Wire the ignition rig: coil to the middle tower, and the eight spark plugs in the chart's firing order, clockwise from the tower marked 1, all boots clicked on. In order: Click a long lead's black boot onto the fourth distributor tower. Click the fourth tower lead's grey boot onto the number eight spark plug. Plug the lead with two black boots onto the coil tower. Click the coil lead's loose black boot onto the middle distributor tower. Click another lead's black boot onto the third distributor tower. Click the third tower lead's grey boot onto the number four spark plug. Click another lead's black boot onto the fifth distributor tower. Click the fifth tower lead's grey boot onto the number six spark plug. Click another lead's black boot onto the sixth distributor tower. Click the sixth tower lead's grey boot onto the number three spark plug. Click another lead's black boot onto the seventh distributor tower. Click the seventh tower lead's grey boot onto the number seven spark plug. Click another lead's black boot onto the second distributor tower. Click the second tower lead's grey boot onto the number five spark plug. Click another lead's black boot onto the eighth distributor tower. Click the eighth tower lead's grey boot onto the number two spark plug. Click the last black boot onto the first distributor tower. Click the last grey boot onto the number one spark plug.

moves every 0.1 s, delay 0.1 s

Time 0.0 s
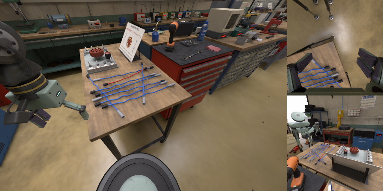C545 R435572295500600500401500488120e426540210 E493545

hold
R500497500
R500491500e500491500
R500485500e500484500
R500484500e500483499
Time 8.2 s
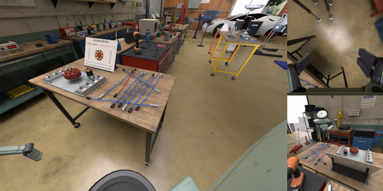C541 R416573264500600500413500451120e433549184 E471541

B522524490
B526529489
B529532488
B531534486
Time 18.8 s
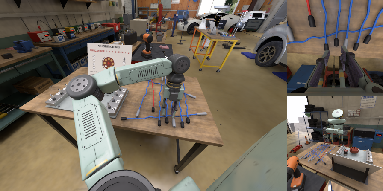C541 R533598333498598481599500489033e449554321 E471541

R502528506
R502529505500499499500
R502525504
R501518504500500500500
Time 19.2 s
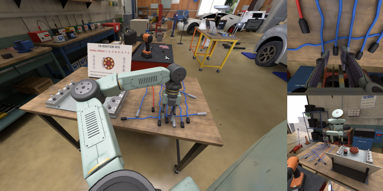C541 R534611335498598480600500490033e449560322 E471541

R501510505
R500505506
R500502504
hold
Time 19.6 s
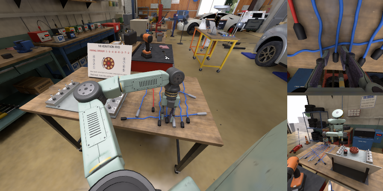C541 R534615338498598480599500490033e449562323 E471541

hold
R500501501500500500467
hold
hold
hold
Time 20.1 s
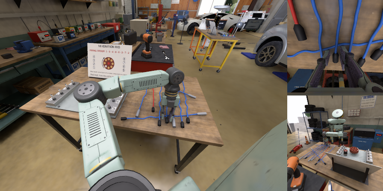C541 R534615338498598480599500490026e449563323 E471541

hold
hold
R500499500
R500495501
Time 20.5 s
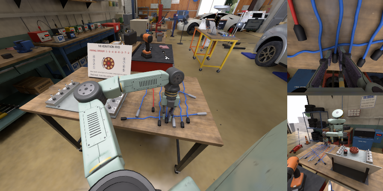C541 R534615338498598480599500490018e449563323 E471541

R500489502
R501480504
R501474505e504482498
R500478504e503478496
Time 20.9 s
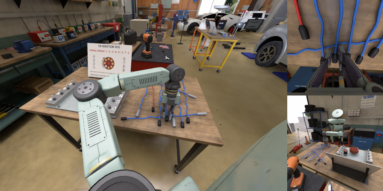C541 R534608339498598480599500490017e450557322 E471541

R500486503e502482496
R500493502e500490497
hold
hold
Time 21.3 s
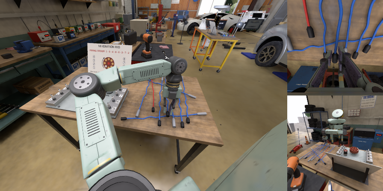C541 R534603340498598480599500490017e451553321 E471541

R499494505503501500500
R497486511507502500500
R495474519511504499500
R494464526515506498500
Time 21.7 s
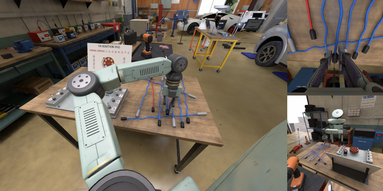C541 R534600343498599485599500488017e451550320 E471541

R492456532519507497500
R491451536522508497500
R490450536522508496500
R489449535522509495500
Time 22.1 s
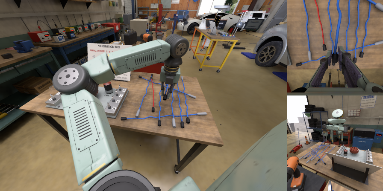C541 R530578358503599516597501476017e447540313 E471541

R487448534522509495500e485494486
R485448532521508495500e484498487
R481449529521507494500e482501486
R478449527520507493500
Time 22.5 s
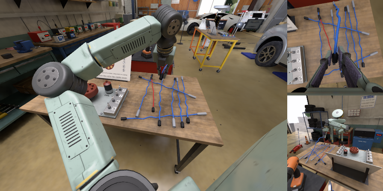C541 R524558371512590542594503466017e442538309 E471541

R472450524519507493500
R465454520518506493500
R458462515517505494500
R451470511514504495500
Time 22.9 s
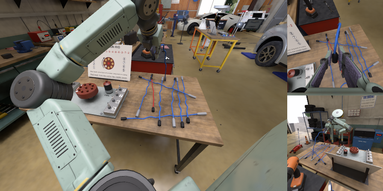C541 R512536381525573563590505458017e432541301 E471541

R445482507511503497500
R442493503508502498500e474528480
R441503500505500499500e476530479
R441512499503499500500
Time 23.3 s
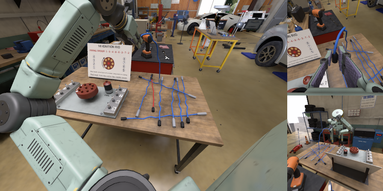C541 R488527384532559574588509454017e420552292 E471541

R442518498502499500500
R443522498502499500500
R444526500502498498500
R446527502503497497500
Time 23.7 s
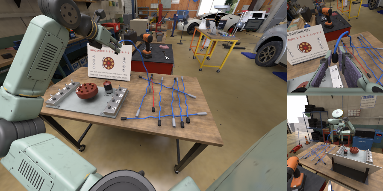C541 R462534383532556576589510456017e411565281 E471541

R447528504504497496500
R447530506506498494500e495546484
R448531508507498492500e499546488
R448532509508497492500e502545488
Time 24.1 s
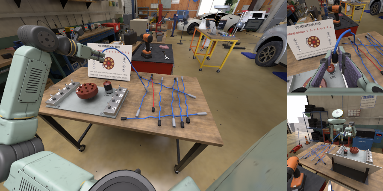C541 R438547385533549581591507459017e407583273 E471541

R450532510508496492500e505542491
R452533510509496492500
R459534509508497493500
R467536507506497494500
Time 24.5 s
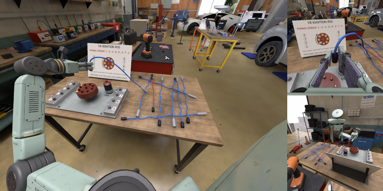C541 R416562389534534588593501464017e409602269 E471541

R479533504504498496500
R490527502
R496519501501499500500
R499512500
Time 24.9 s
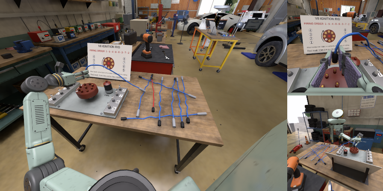C541 R405576391534526591594497466017e413613267 E471541

hold
hold
hold
R500503499500500499500
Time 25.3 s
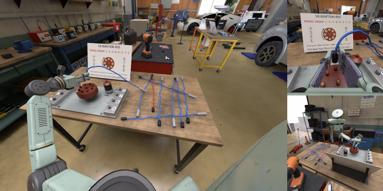C541 R405579391533525591594498467017e414615267 E471541

R500506497
R500508496501500499500
R501509495
R501509497
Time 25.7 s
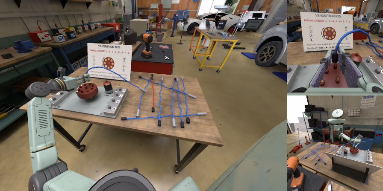C541 R405581389533525591594497467017e414618265 E471541

R501509499
R501509500
R500509500
R500508501499500500500
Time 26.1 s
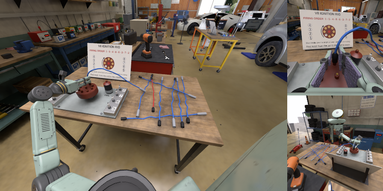C541 R405585389533524591594497467017e416621264 E471541

R500510501
R500511501
R500512501
R500513501
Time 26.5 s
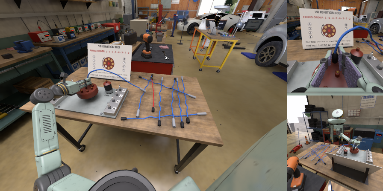C541 R405587389533524591594497467017e416622264 E471541

R500514501497501500500
R501511501
hold
R501509502
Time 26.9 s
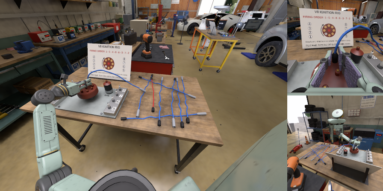C541 R405588389533523591594497466017e417623264 E471541

R500506501497500500500
R500504501498500500500
R500501501499500500500
hold
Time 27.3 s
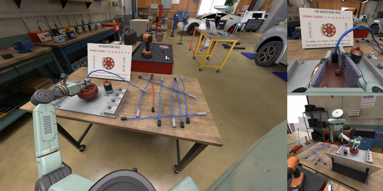C541 R405588389533523591594497466017e417623264 E471541

hold
R500501500500500500510
R500501500500500500507
hold
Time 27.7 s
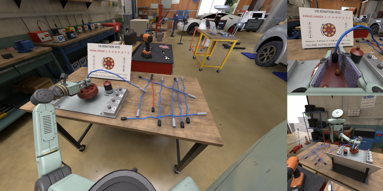C541 R405588388533524591594497466018e417623263 E471541

R500499500
R500498499
R499497496
R498492490
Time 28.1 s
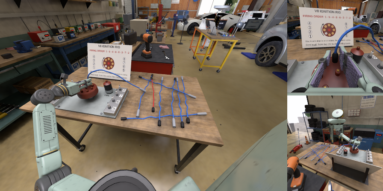C541 R405588388533524591594497467024e417623263 E471541

R496486484
R501479481498496500500
R512476482496491501500
R527477486493485502500e493492487
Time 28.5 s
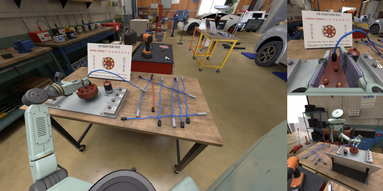C541 R405583382531525592595496469025e415621259 E471541

R542481492490479503500e492486496
R552487500488475502500e490475512
R557493505487473500500e490463532
R558499509487471498500e496453554
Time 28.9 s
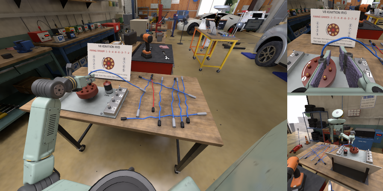C541 R422574379502539592600498499025e411614259 E471541

R559502512486470497500e507446572
R559506515486470495500e518436577
R559511516486470492500e529425573
R558514517487469491500e540423566
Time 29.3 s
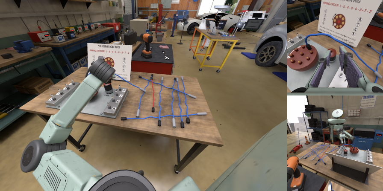C541 R447575384467557575591497542025e413591286 E471541

R557516518488469490500e553431560
R557518519490468488500e562445553
R555519519492469488500e566459544
R554520519493468488500e570468537
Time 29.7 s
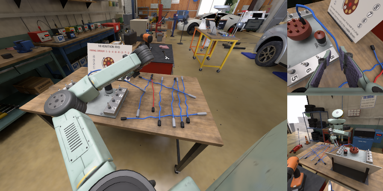C541 R473582392448574542560497580025e435561313 E471541

R553522519495468488500e573477531
R551522518496469489500e573486524
R547520516497470491500e572495518
R537516513499476493500e560502513
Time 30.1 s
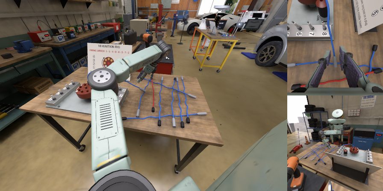C541 R496591401448585509514499599025e468550328 E471541

R524512509500484495500
R513509505500491497500
hold
hold
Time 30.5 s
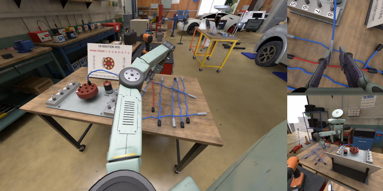C541 R508596404454589493486500599025e489553332 E471541

hold
hold
hold
R497503499500502498508
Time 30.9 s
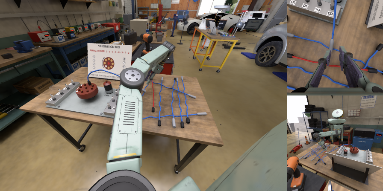C541 R508596405454589494486500599025e489553332 E471541

R492507496501505496500
R485512492501509494500
R481516489500511492500
R483518490499510492500
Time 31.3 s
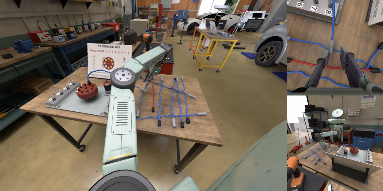C541 R504599403459591498494499600033e477553331 E471541

R486519493499507494500
R490518497500504497500
R493514499500501499500
R496509500
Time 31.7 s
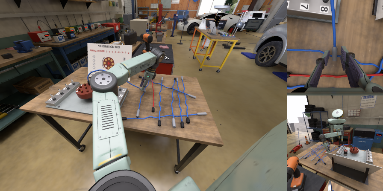C541 R498608400466594502506499600033e463555327 E471541

R498505500
R499502500
hold
hold
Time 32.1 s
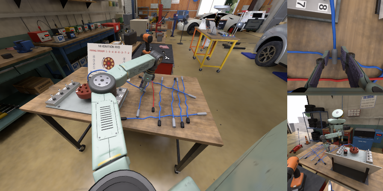C541 R497610400467594502505500600033e461556327 E471541

hold
R500500500500500500467
hold
hold
hold
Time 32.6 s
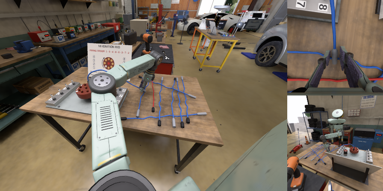C541 R497610400467594502505500600023e461556327 E471541

hold
hold
hold
hold
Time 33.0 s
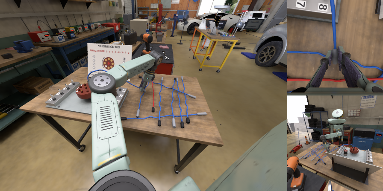C541 R497610400467594502505500600016e461556327 E471541

R500497500
R499492500
R497484500
R495476500
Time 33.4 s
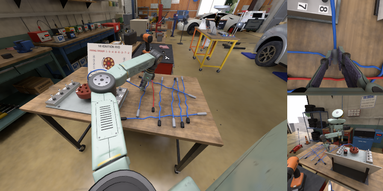C541 R497608400467594502505500600016e462556327 E471541

R495476500
R496482501
R497489500
hold
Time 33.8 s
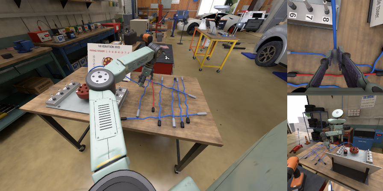C541 R495599400467594502505500600016e462551326 E471541

hold
hold
R496497500500503503500
R491492499501506507500
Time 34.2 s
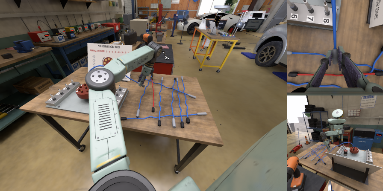C541 R494598400466594502506500600016e462550326 E471541

R484485496502511513500
R477479495503515518500
R473474494505518522500
R469472494508521524500
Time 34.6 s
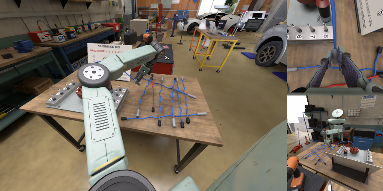C541 R486591398448584514525499597016e459544322 E471541

R468472494510522524500e472477472
R467473494511521523500e463493473
R466478494513521522500e454507472
R466485494515520520500e452511468
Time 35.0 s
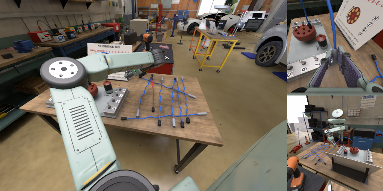C541 R472578395432556546556500583016e447536311 E471541

R470496495515518517500e456516469
R475506495512515513500e464517472
R483514497508510508500e477513481
R490518499505505504500
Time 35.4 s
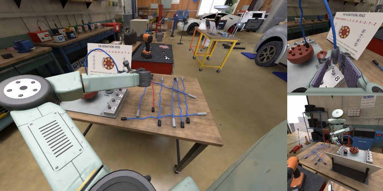C541 R460578392437529572575501566016e428542297 E471541

R497515500502502502500
R499510500
hold
R499502500
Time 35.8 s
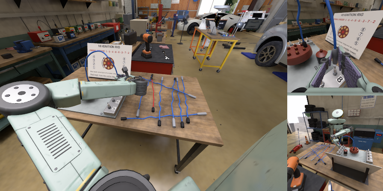C541 R458583392438525575577501564016e425545295 E471541

hold
hold
R500503500501500500500
R500507500
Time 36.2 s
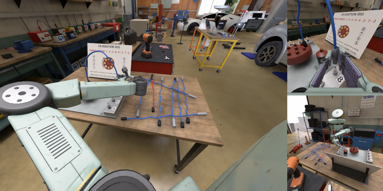C541 R458584392438525575577501564016e425545295 E471541

R500509500501500501500
R501510500
R501510500
R500509500
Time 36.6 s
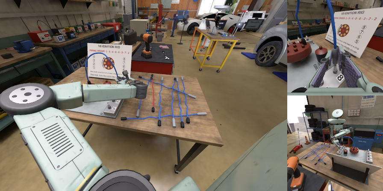C541 R458588392438523575577501564016e425548297 E471541

R499510500499500499500
R499512500
R499512501
R500513501499500499500
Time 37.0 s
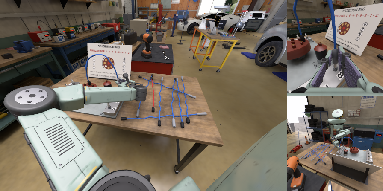C541 R458592392438523575577500564016e425550298 E471541

R499514501
R499515501499500499500e501504503
R499514501
R499515501
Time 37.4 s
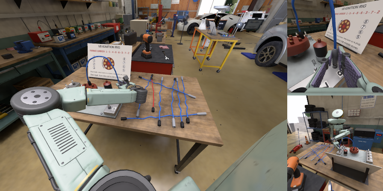C541 R458596393438524575577500564016e425552300 E471541

R499511501
hold
R499507501
R500505500499500500500
R500502500
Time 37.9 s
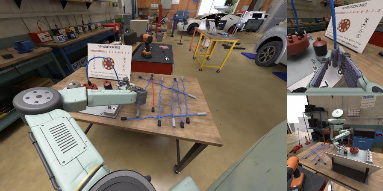C541 R458597393438523575577500564016e425553300 E471541

R500499500500500500500
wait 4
R500498499
hold
hold
